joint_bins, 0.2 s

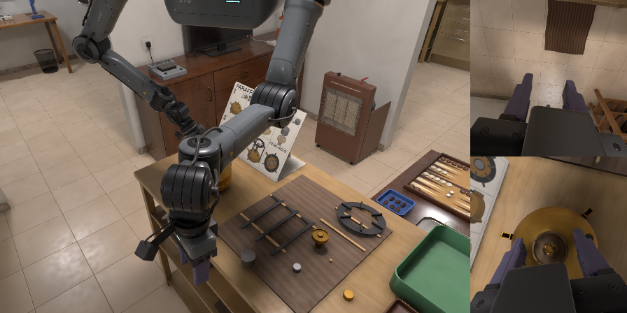R joints 2 47 -103 99 13 -17 2, -4 -86 125, 3 59 -81, 100 -5 0, 70. L joints 27 -5 -11 71 25 -98 132, 576 155 316, 1 -5 -100, 57 82 -4, 45. Torso joints 787. Base. Camera 895 373 854, -75 -30 -59, -35 94 -2

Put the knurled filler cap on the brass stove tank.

128 136 128 139 129 125 125 190 121 130 130 134 128 129 125 123 128 128 128 128
